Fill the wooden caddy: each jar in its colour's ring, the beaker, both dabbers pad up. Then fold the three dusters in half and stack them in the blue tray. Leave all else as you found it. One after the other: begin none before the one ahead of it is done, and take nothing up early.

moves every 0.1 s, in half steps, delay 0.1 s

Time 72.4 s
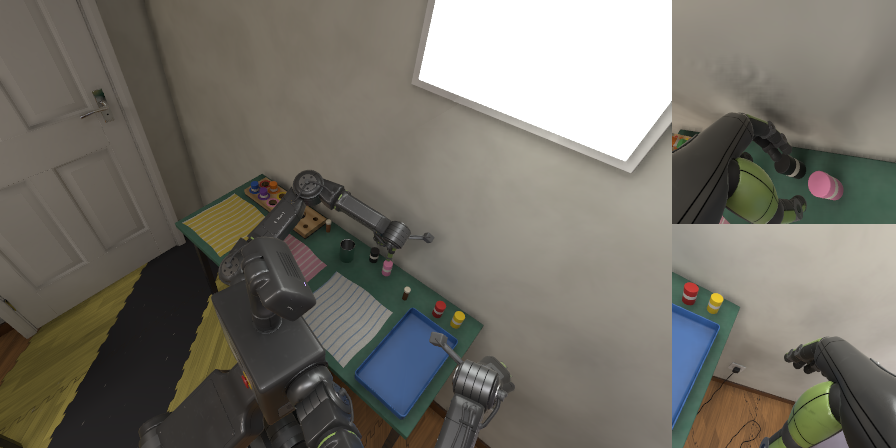C546 R585708332499600500582501557096t515488623i521606624m504606625r487607622l472604602e528682256 L556746454499600500498500400047t515484624i523422626m506422625r490460566l479461560e489685465

L500552500
L497544501
L497536501
L500526500
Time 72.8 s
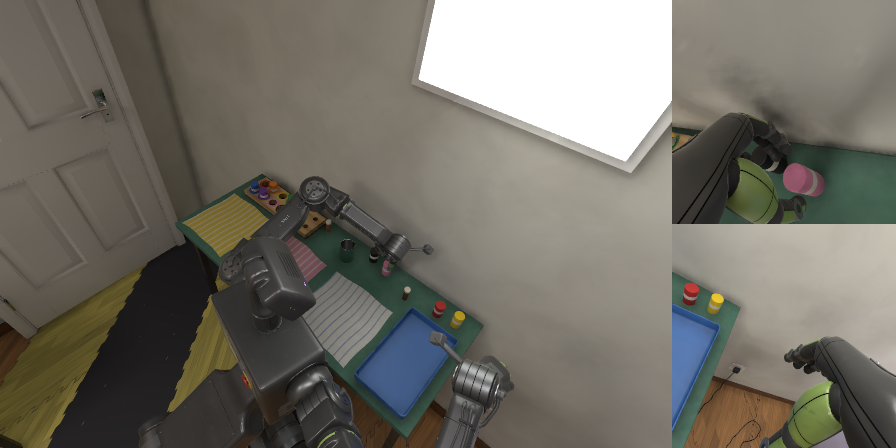C546 R585708332499600500582501557096t515488623i521606624m504606625r487607622l472604602e528682256 L556756454499600500498500400047t515484624i523422626m506422625r490460566l479461560e491690466

L500518500
L497510501
hold
hold
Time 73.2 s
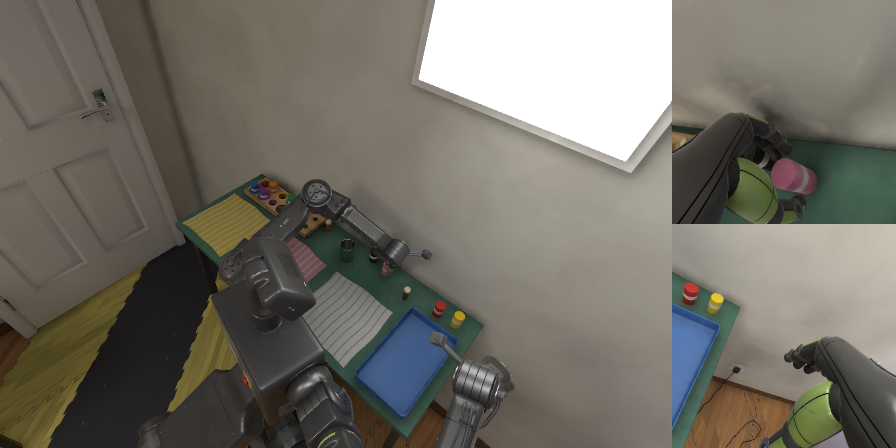C546 R585708332499600500582501557096t515488623i521606624m504606625r487607622l472604602e528682255 L556759454499600500498500400047t515484624i523422626m506422625r490460566l479461560e491692466

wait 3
L497498503
L495498502
hold
hold
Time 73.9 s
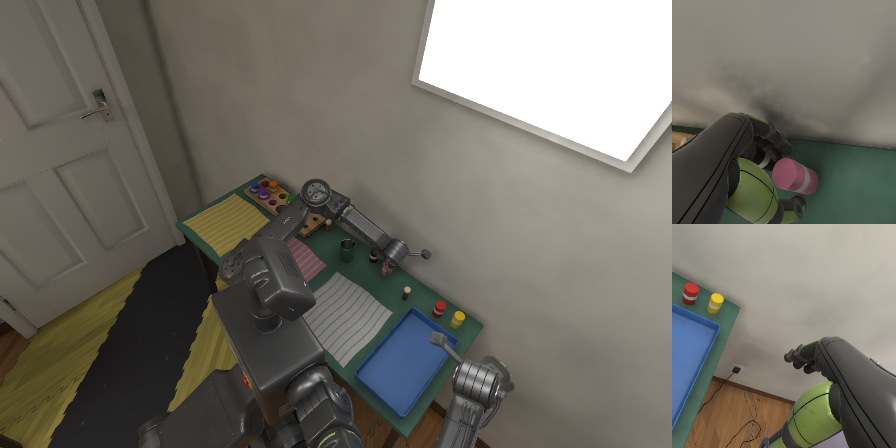C546 R585708332499600500582501557096t515488623i521606624m504606625r487607622l472604602e528682255 L555759454500600500498500400047t515484624i523422626m506422625r490460566l479461560e491691466

hold
Lt500495500i500506500m500505500
hold
Li500506500m500505500
Lt500497500i500506500m500505500
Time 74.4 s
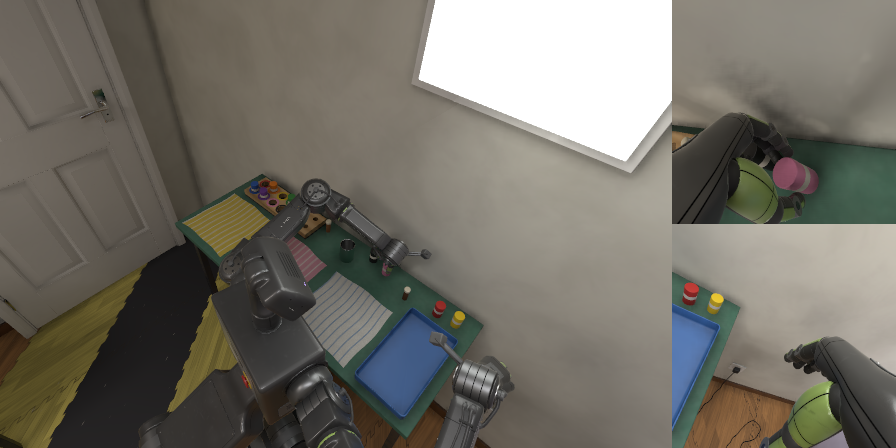C546 R585708332499600500582501557096t515488623i521606624m504606625r487607622l472604602e528682255 L555759454500600500498500400037t515480624i523428626m506427625r490460566l479461560e491691466

Lt500497500i500506500m500505500
Lt500497500i500506500m500505500
Lt500496500i500506499m500505500
Lt500501500i500501499m500505500
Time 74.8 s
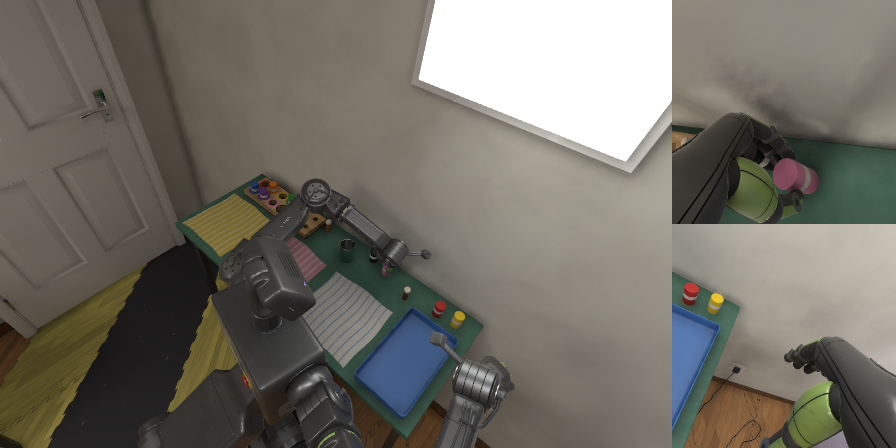C546 R585708332499600500582501557096t515488623i521606624m504606625r487607622l472604602e528682255 L555759454500600500498500400029t515478624i524434626m506433625r490460566l479461560e491691466

Lm500505500
Lm500505500
Lt501496500i500501500m500501500
Lt501490499i500503500m500501499r500500498l500500498
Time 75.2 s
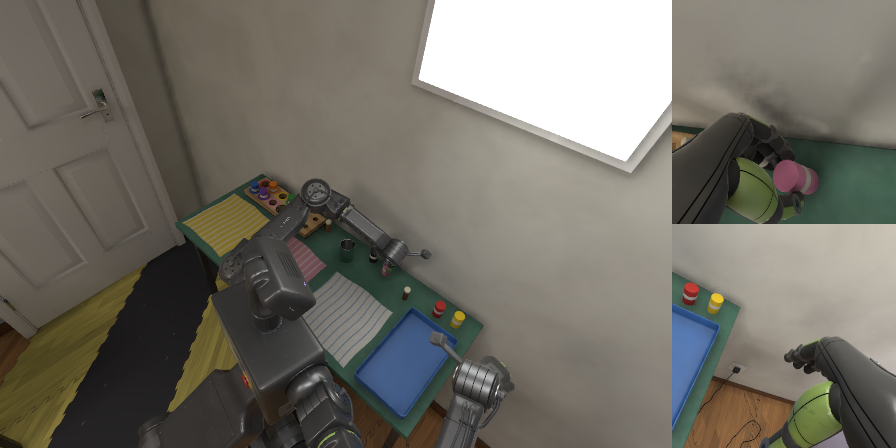C546 R585708332499600500582501557096t515488623i521606624m504606625r487607622l472604602e528682255 L555759454499600500498500400029t515479624i523434625m506437626r490460566l479461560e491691466

Lt500491499r500500497l501500497
Lm500503498
Lt500493499i499505499m500505498r500500497l501499497
Lt501491498r500500497
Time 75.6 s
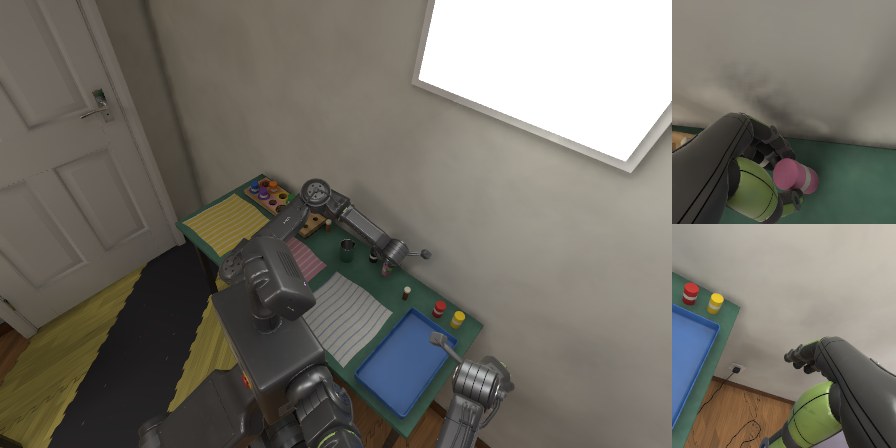C546 R585708332499600500582501557096t515488623i521606624m504606625r487607622l472604602e528682255 L555759454500600500498500400027t515477624i524434626m506436625r490460563l479460557e491691466

Ll500500498
Lt501489498i499506498m500506498r500500497l500500498
Ll500500498
L499492502
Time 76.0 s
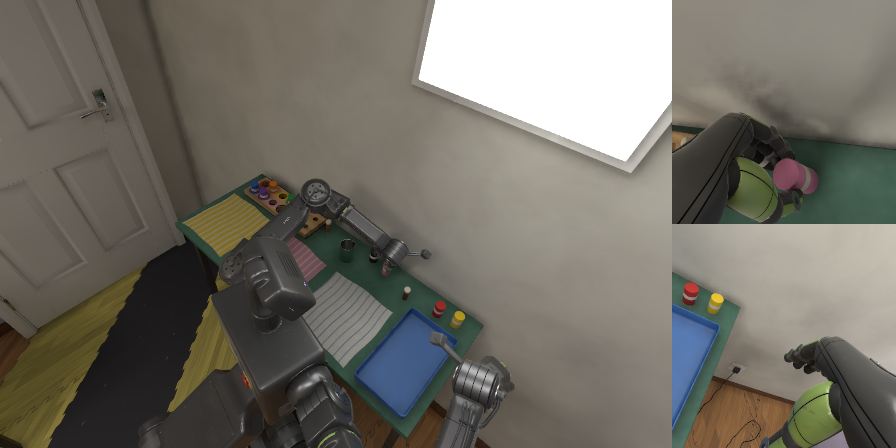C546 R585708332499600500582501557096t515488623i521606624m504606625r487607622l472604602e528682255 L555759454499600500498500400026t515477624i523435625m506437625r490460559l479460554e491691466

L499482502r500499498l500499498
L497468501
L497456501
L497444501i500505499r500499499l500499499
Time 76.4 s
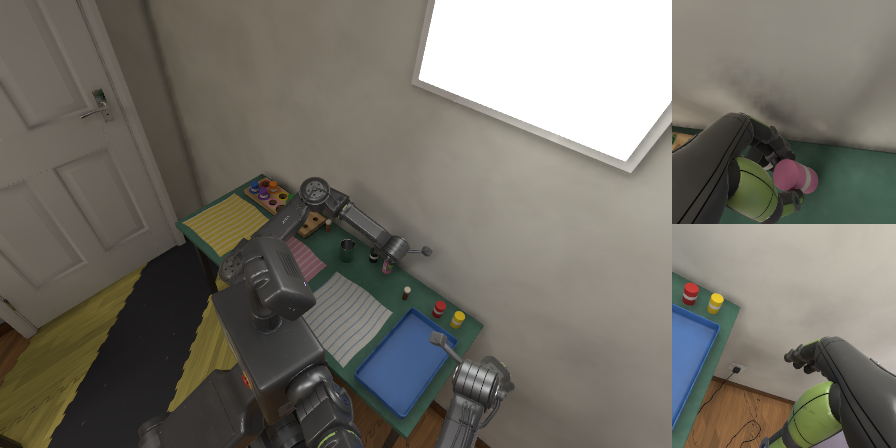C546 R585708332499600500582501557096t515488623i521606624m504606625r487607622l472604602e528682255 L555753454499600500498500400026t515477624i523435625m506437625r490459557l478459552e490689466

L498434499
L491428505
L481424514r499499499e469446491
L459440530e448444504
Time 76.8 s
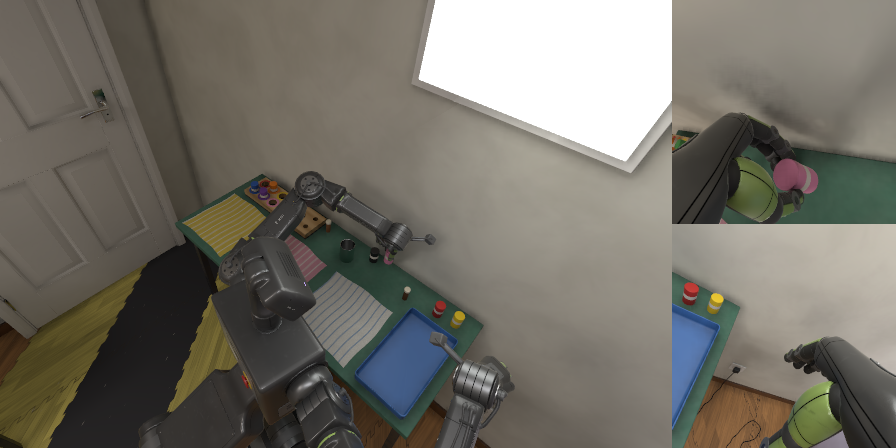C546 R585708332499600500582501557096t515488623i521606624m504606625r487607622l472604602e528682255 L554738455500600500498500400026t515477624i524435625m506437625r490458556l478458551e485680465

L435468546t500488498i499506499r499498499
L419492557
L415500562498498499500t500487497
L415500562t501485497i499507498m500506498
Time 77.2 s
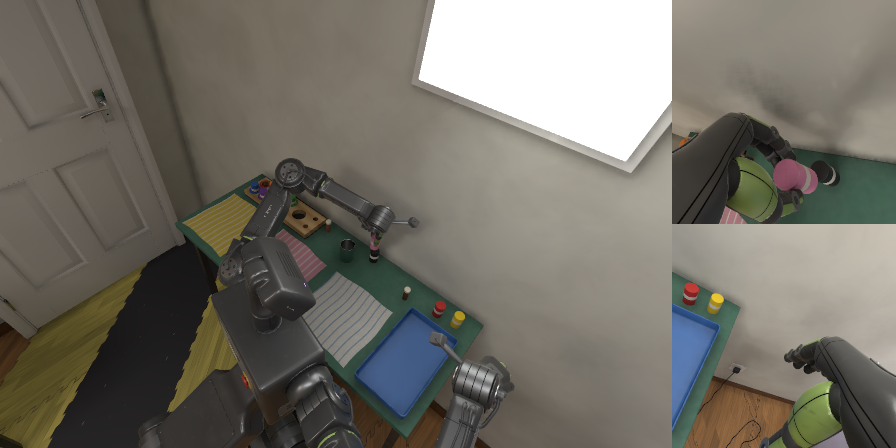C546 R585708332499600500582501557096t515488623i521606624m504606625r487607622l472604602e528682255 L538734467500600499499499400026t514477625i524435626m506437625r489457556l478458551e468677474

L418500561499498502500t502484496m500507498
L419498559i499508498
L416498560499498502500e406516528
L415498562500496500500e404522522
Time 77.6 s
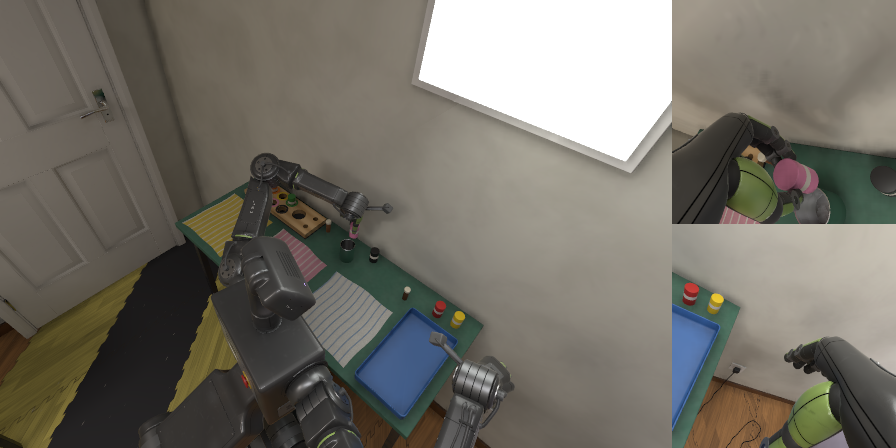C546 R585708332499600500582501557096t515488623i521606624m504606625r487607622l472604602e528682255 L517734481500600499500499400025t515476624i524435626m507437626r489457556l478458551e448681481

L416500560e405532519
L418500561e407540515
L418500561499498502500e407544509
L419500559e410548503
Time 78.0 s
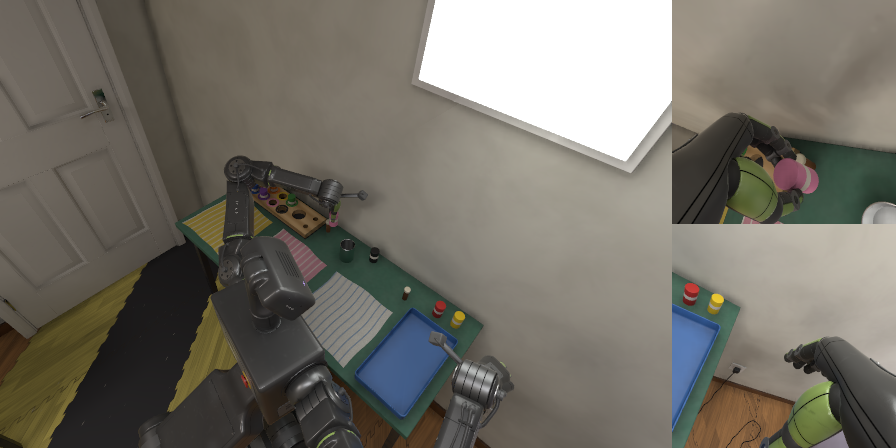C546 R584708332499600500582501557096t515488623i521606624m504606625r487607622l472604602e528682255 L501734493500600498502498400025t515476624i525435626m507437626r489457556l478458551e426689485

L419500559498498499500e416558499
L418498561e422566495
L418500561499498502500
L419498559
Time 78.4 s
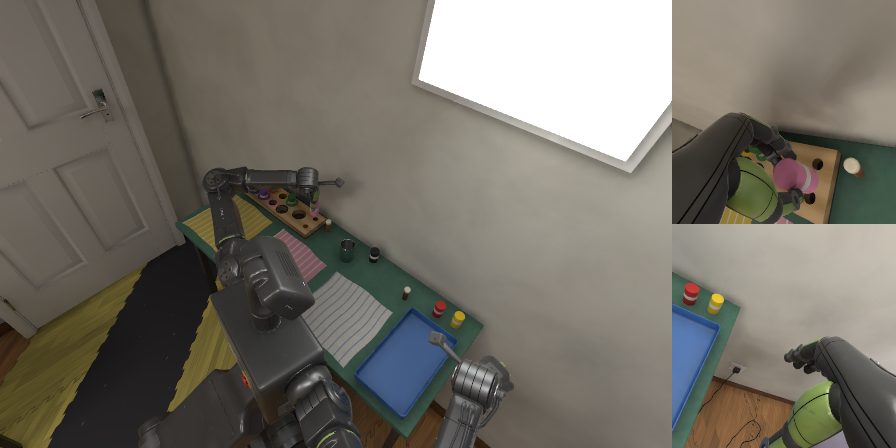C546 R584708332499600500582501557096t515488623i521606624m504606625r487607622l472604602e528682255 L481734508500600497503497400025t515476624i525435626m507437626r489457556l478458551e409703483

L419498559500498500500
L419500559500496500500
L419500559
L421500560
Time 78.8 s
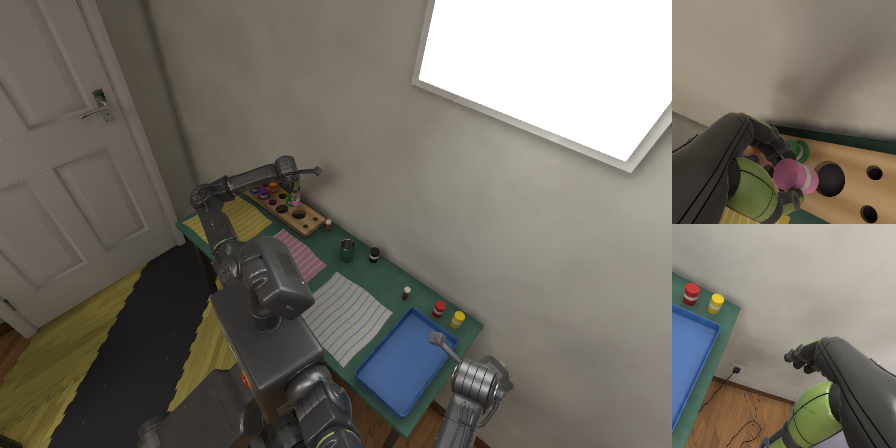C546 R584708332499600500582501557096t515488623i521606624m504606625r487607622l472604602e528682255 L465734519501600497504497400025t515476624i525435626m507437626r489457556l478458551e398716479

L421500560500498500500
L421500558t503485496i498509497
L428502552499498502500e488534488
L446516540
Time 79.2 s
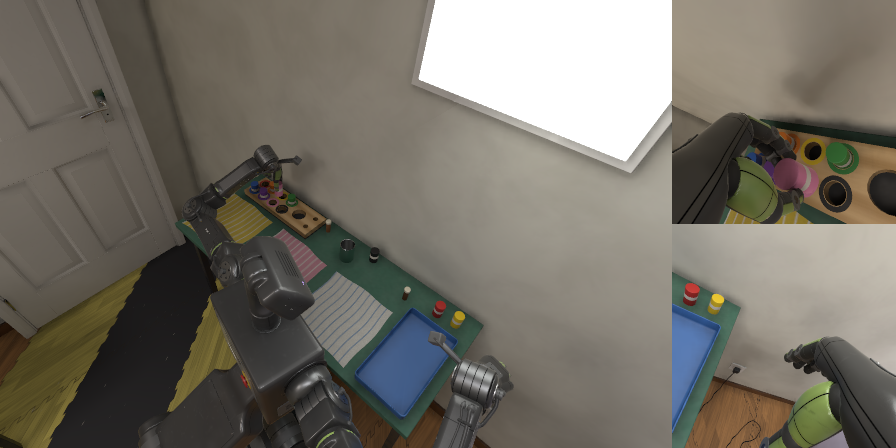C546 R584708332500600500582501557096t515488623i521606624m504606625r487607622l472604602e528683255 L447735531501600496506496400025t516477624i524435625m507437626r489457556l478458551e392725475

L470538524
L489548511
L498546504
L503536499
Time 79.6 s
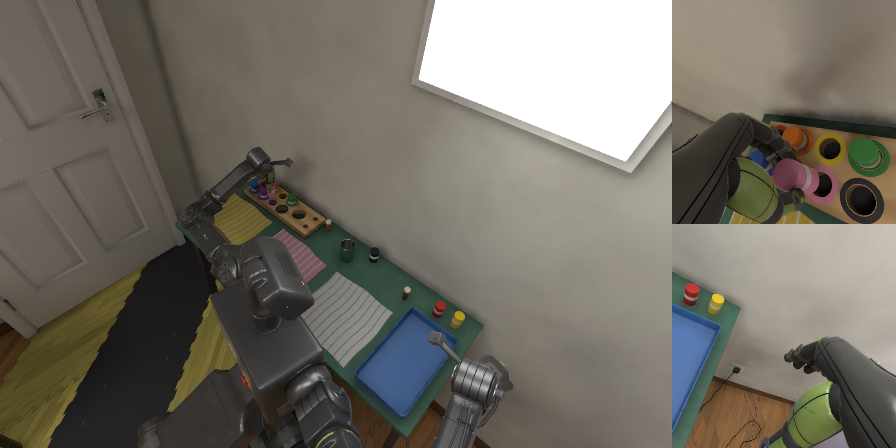C546 R584708332500600500582501557096t515488623i521606624m504606625r487607622l472604602e528683256 L443744535500600496506496400025t516477624i524435625m507437626r489457556l478458551e390731472

L504524500
L503514499
hold
hold
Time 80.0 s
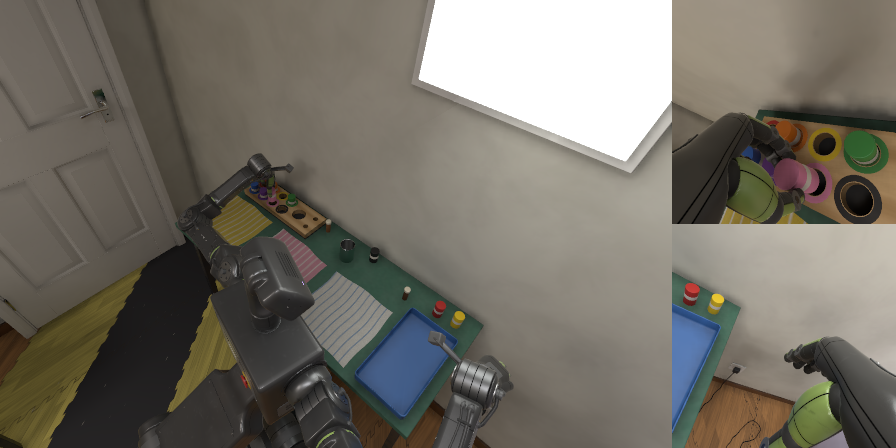C546 R584708332500600500582501557096t515488623i521606624m504606625r487607622l472604602e528683256 L443748535500600496506496400025t516477624i524435625m507437626r489457556l478458551e389732471

hold
L504498502t500485497i499508498
hold
L504504502
L504508502499500502500
L502510501
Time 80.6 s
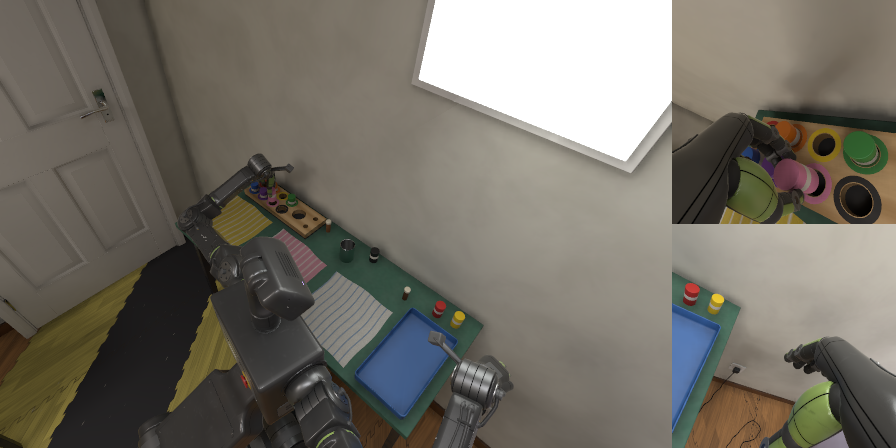C546 R584708332500600500582501557096t515488623i521606624m504606625r487607622l472604602e528683256 L443749535500600496506496400025t515477624i524435625m507437626r489457556l478458551e389732471

L503510499499500502500e501506498
L503510499e503508499
L504508502
L502510501
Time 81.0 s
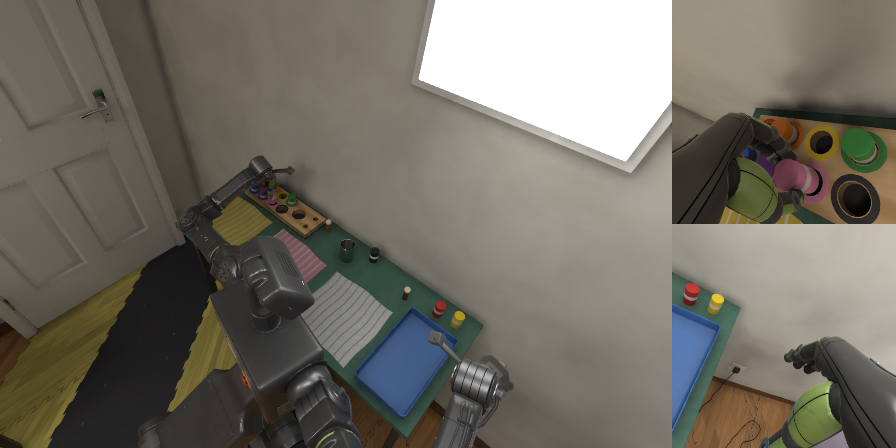C546 R584708332500600500582501557096t515488623i521606624m504606625r487607622l472604602e528682255 L443751535499600496506496400025t515477624i524435625m507437626r489457556l478458551e389733471

L503510499
L503510499
L502510501
L502510501
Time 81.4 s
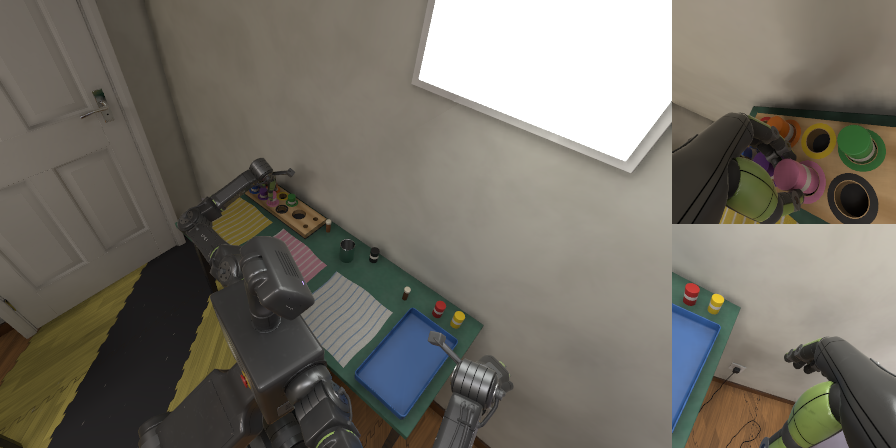C546 R584708332500600500582501557096t515488623i521606624m504606625r487607622l472604602e528682255 L443754535499600496506496400025t515477624i524435625m507437626r489457556l478458551e388733470

L502510501
L502510501
L503508499
L503508499
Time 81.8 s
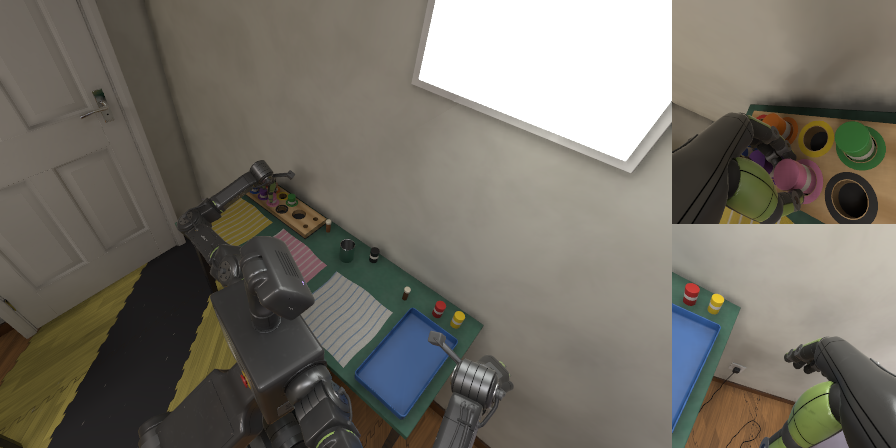C546 R584708332500600500582501557096t515488623i521606624m504606625r487607622l472604602e528682255 L443756535499600496506496400025t515477624i524435625m507437626r489457556l478458551e388734470

L502508501
L502506501
L500508500t502484497
L502500501
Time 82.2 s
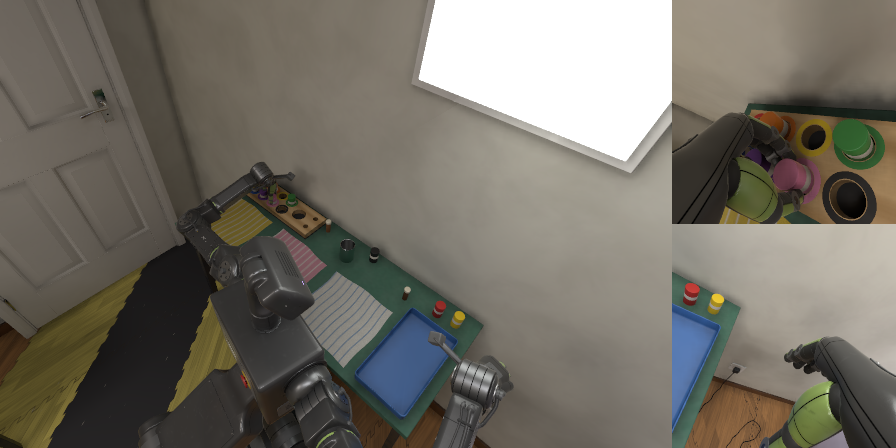C546 R584708332500600500582501557096t515488623i521606624m504606625r487607622l472604602e528682255 L443757535500600496506496400025t515477624i524436625m507437626r489457556l478458551e387734469

L502498501
L502500501
hold
hold
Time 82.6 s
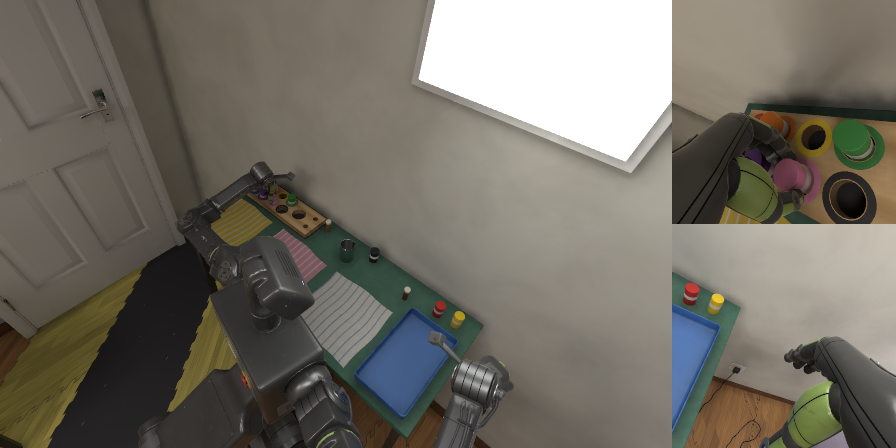C546 R584708332500600500582501557096t515488623i521606624m504606625r487607622l472604602e528682255 L443757535499600496506496400025t515477625i524435625m507437626r489457556l478458551e387734470

hold
Lt502486497m499505498
Lt501494499i499503499m500502499
Lt500501500i500499500m500499500
Lt500503500i500497500m500497500
Lt500504500i500496500m500496500
Lt500511500i500487500m500485500r500501502l500501501
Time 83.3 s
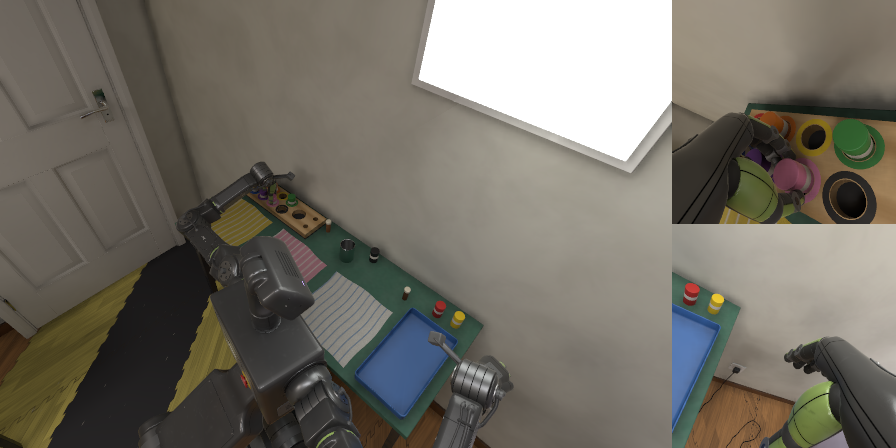C546 R584708332500600500582501557096t515488623i521606624m504606625r487607622l472604602e528682255 L443757535499600496506496400031t515480625i524432625m506434626r489457556l478458551e387734470

Lt500507500i500489500m500487500r500502506l501502505
Lt500503500i500493500m500491500r500501504l500501503
Lt500498500r501503504l501501505
Lr501502504l501501504
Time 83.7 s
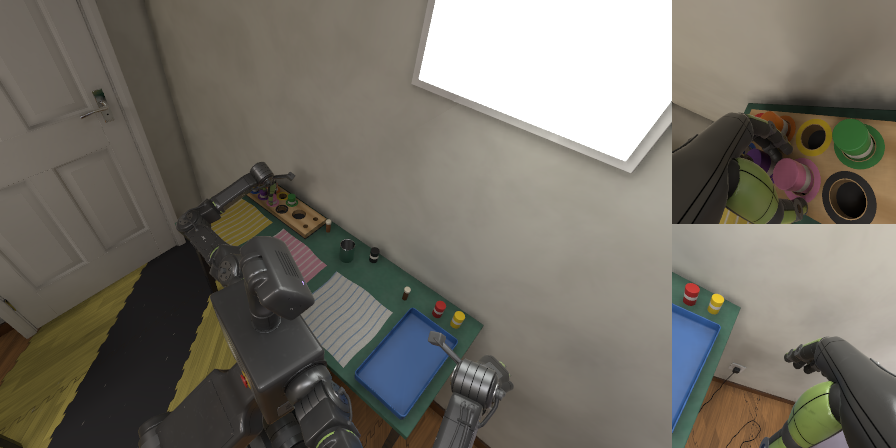C546 R584708332500600500582501557096t515488623i521606624m504606625r487607622l472604602e528682255 L443757535499600496506496400049t515486625i524422626m506422626r490458560l478460555e387734470

Lm500501500
Lr500500502l500500502
Lr500500502l500500501
hold
Lr500499501
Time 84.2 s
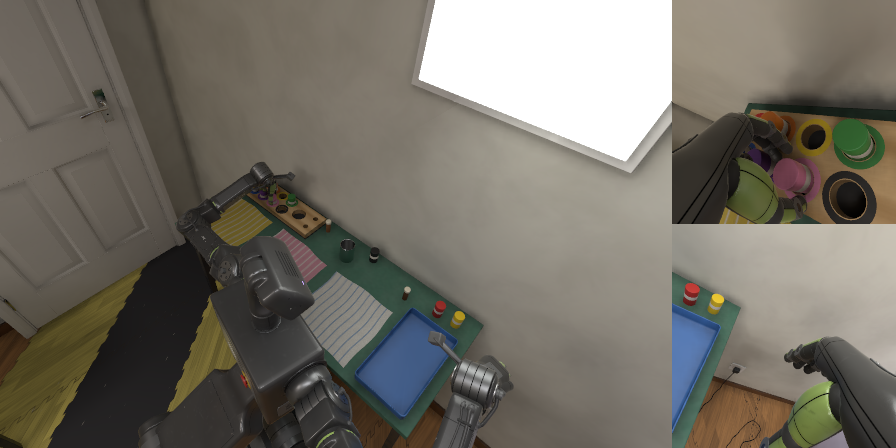C546 R584708332500600500582501557096t515488623i521606624m504606625r487607622l472604602e528682255 L443757535499600496506496400047t515484625i524422626m506423626r491460565l479461559e387734470

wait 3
L504500500
hold
hold
L503486499
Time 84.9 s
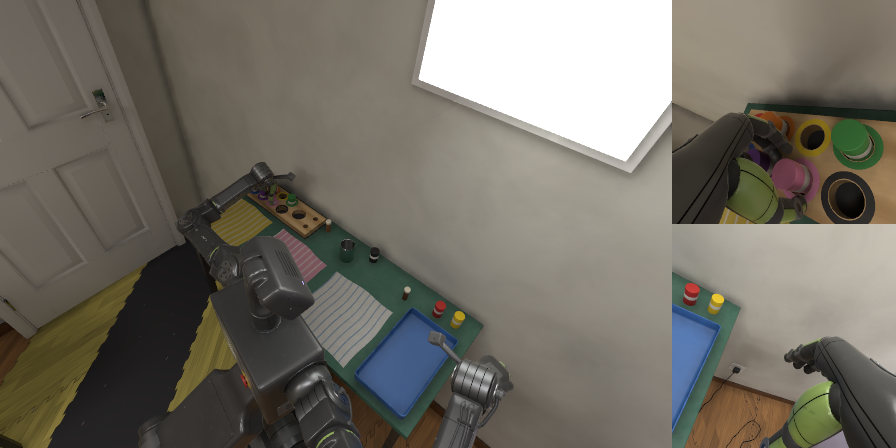C546 R584708332500600500582501557096t515488623i521606624m504606625r487607622l472604602e528682255 L444757535499600496506496400047t515484625i524422626m506423626r491460566l479461559e387734470

L503470499
L503458499
L503452499
L506446496
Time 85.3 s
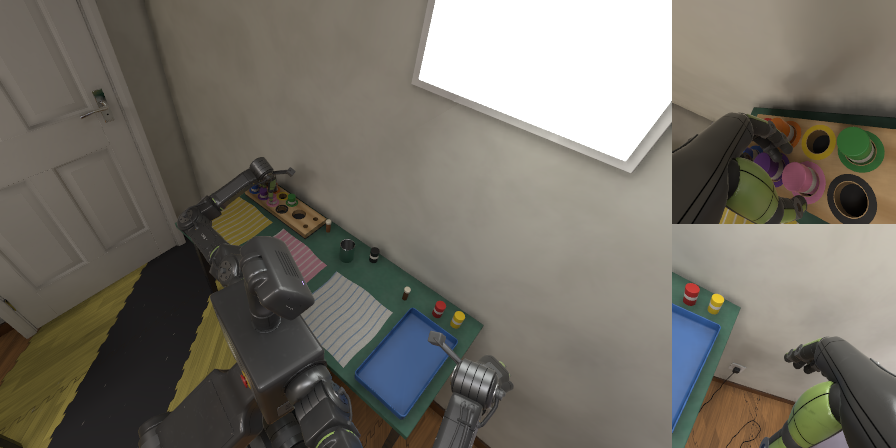C546 R584708332500600500582501557096t515488623i521606624m504606625r487607622l472604602e528682255 L444749535500600496506496400047t515484625i524422626m506423626r491460566l479461559e389731471

L517442490500498500500
L540458473502496501500
L562480457503496499500
L575494447503496499500
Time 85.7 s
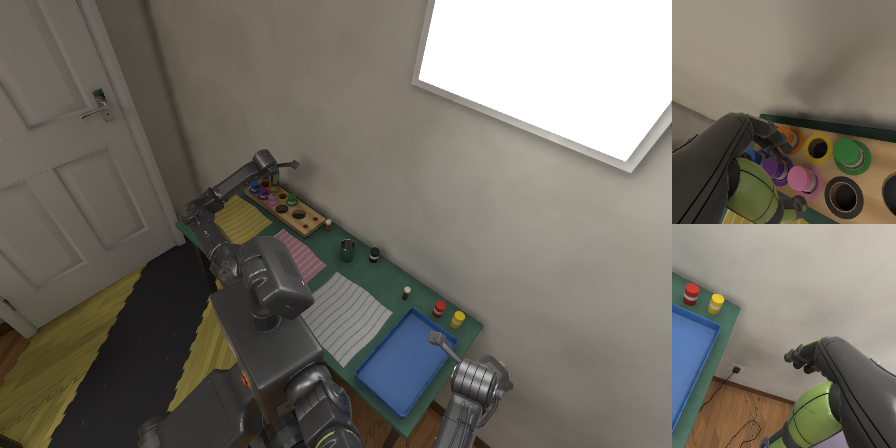C546 R584708332500600500582501557096t515488623i521606624m504606625r487607622l472604602e528682255 L452741529500600497508497400047t515484625i524422626m506423626r491460566l479461559e392725475

L581498443503494499500
L585498443503494497500
L583498442502494496500
L583500442501494498500e548442525
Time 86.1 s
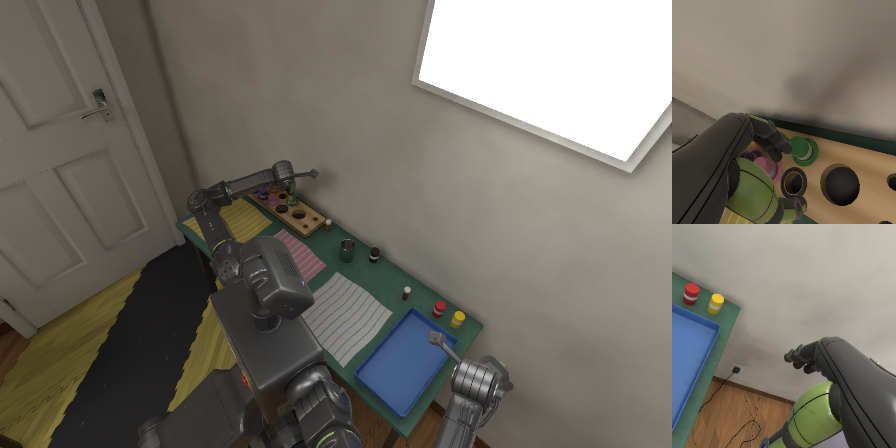C546 R584708332500600500582501557096t515488623i521606624m504606625r487607622l472604602e528682255 L469740517502600500513499401047t515484625i524422626m506423626r491460566l479461559e399715480

L583500442501494498500e562430524
L583496442503494497500
L583498442503494497500
L583498442502494496500
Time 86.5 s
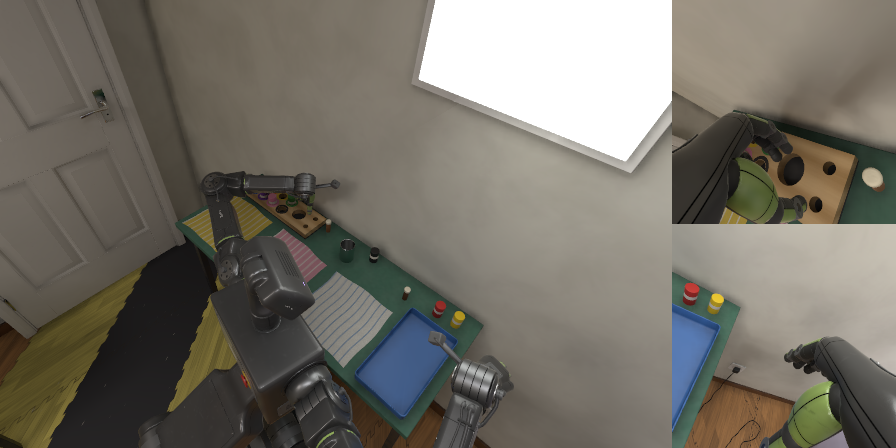C546 R584708332500600500582501557096t515488623i521606624m504606625r487607622l472604602e528682255 L487741504503600502517502402047t515484625i524422626m506423626r491460566l479461559e414700485

L581498441502494496500
L581498441503494497500e596444499
L583498442503494497500e601448493
L583498442502494496500e603458487
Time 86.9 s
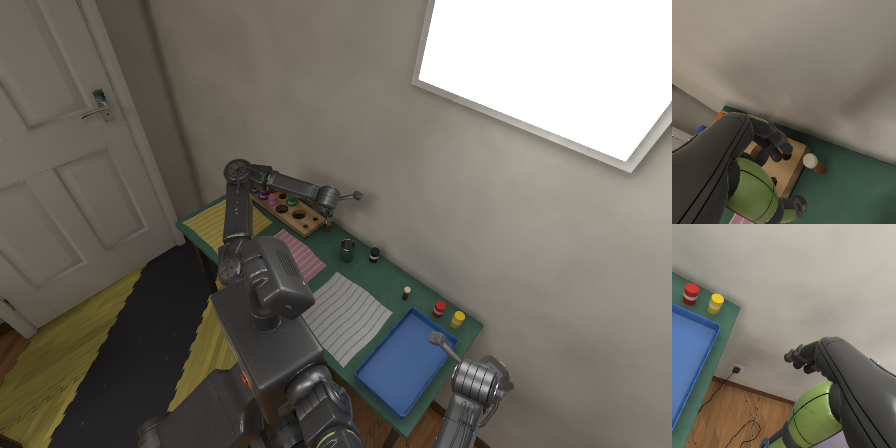C546 R584708332499600500582501557096t515488623i521606624m504606625r487607622l472604602e528682255 L505740491505600505522504403047t515484625i524422626m506423626r491460566l479461559e436688485

L581500441502496496500e601466482
L581500441503496497500e602470474
L581498443503494499500e600462460
L585498449501496498500e596468454
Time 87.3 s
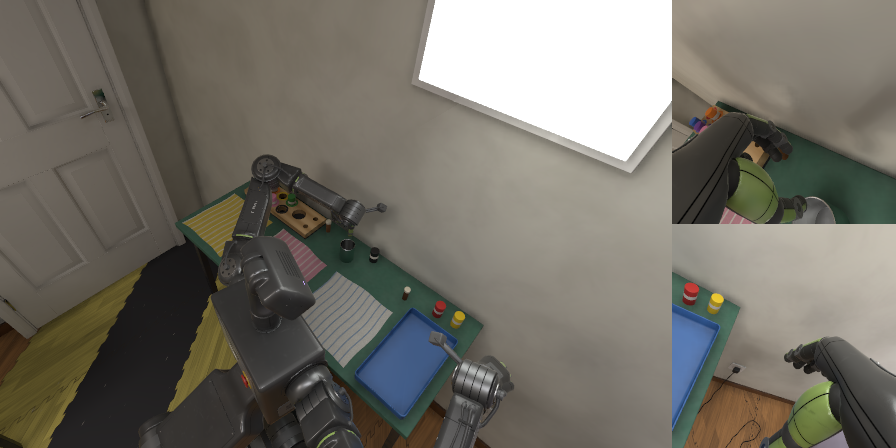C546 R585708332499600500582501557096t515488623i521606624m504606625r487607622l472604602e528682255 L524741478506600507526506404047t515484625i524422626m506423626r491460566l479461559e459680479

L586498456501498498500e590484456
L583504463
L573512472
L548532483
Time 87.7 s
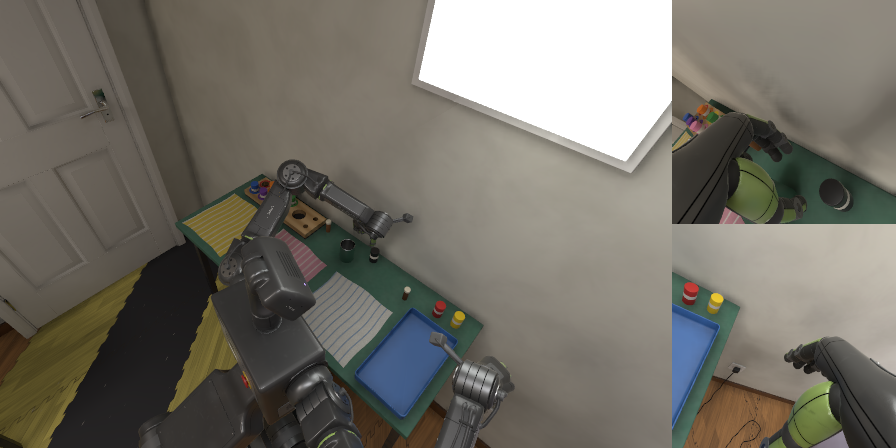C546 R585708332499600500582501557096t515488623i521606624m504606625r487607622l472604602e528682255 L542742469506600508527506404047t515484625i524422626m506423626r491460566l479461559e477679470

L523550492
L507556499
L499550502
L497540501
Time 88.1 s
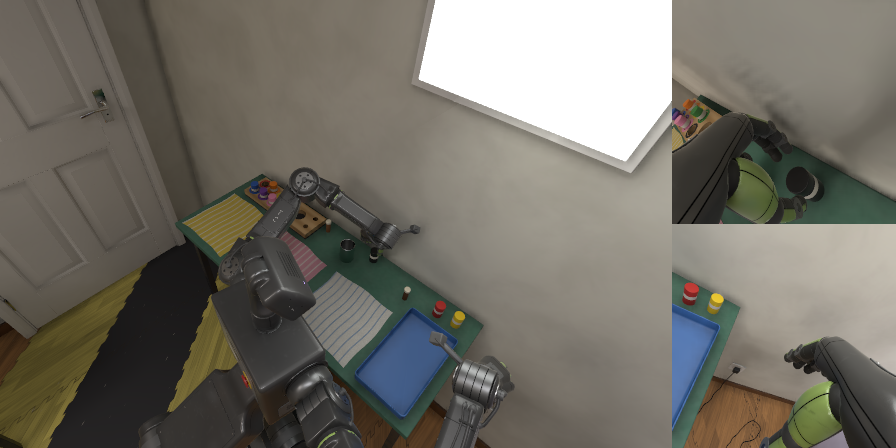C546 R585708332499600500582501557096t515488623i521606624m504606625r487607622l472604602e528682255 L545754468506600508527506404047t515484625i524422626m506423626r491460566l479461559e482685470

L497532501
L497522501
L497514501
hold
